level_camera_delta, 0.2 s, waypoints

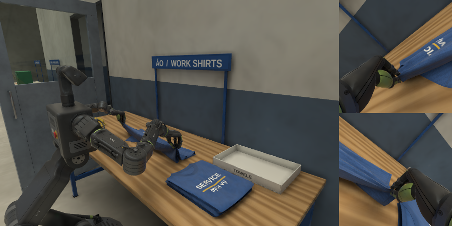R 20 511 1126, 19 97 16, 74 -25 62, 0, tips 16 37 125, 21 52 126, 4 49 125, -12 47 122, -28 49 109. L -391 512 1598, 19 97 16, -74 25 -63, 1, tips 15 -36 126, 22 -51 126, 1 -51 126, -12 -47 122, -27 -49 109. Base. Camera 619, -1 26 96, 100 3 0

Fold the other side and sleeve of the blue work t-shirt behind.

R485514487502500498500t505538479i498476488m501492496r500500500l500500500 L484514487502500499499t506457478i497524488m503512494r500500500l500499500 B500500500
